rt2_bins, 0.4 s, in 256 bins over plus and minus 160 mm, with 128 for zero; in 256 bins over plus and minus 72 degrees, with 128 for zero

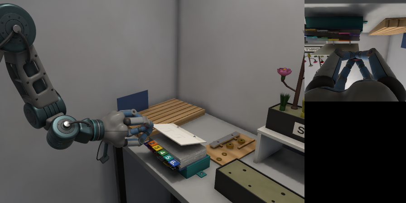R 758 49 121, 97 -5 -24, 20 70 69, 3, tips 0 -11 156, 11 0 156, 0 11 157, -11 0 156. Base. Camera 377 -503 471, 55 75 -37, 80 -60 -2

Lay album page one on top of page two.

0 128 128 123 128 128 128 254 128 128 129 128 128 128 128 128 128 128 128 128 128 128 128
